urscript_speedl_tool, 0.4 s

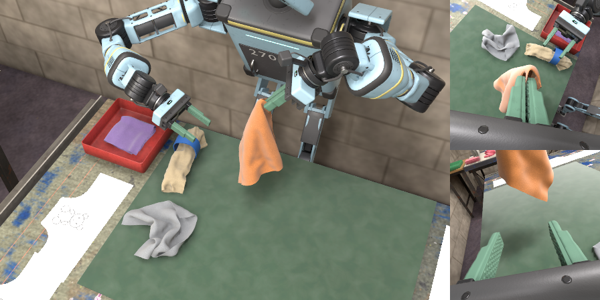R -110 1115 1047, 79 30 -53, -56 2 -83, 61. L 74 897 918, -66 75 9, 12 -1 99, 2. Base. Camera 2158, -3 75 66, 100 3 0

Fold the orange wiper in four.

speedl(in_tool([0.006, -0.011, 0.013, -0.17, 0.01, 0.05]), a=5) # right
rq_move(114) # right
speedl(in_tool([0.005, -0.007, 0.010, 0.32, 0.00, -0.36]), a=5) # left
rq_move(255) # left
set_base([0.000, 0.000, 0.000])
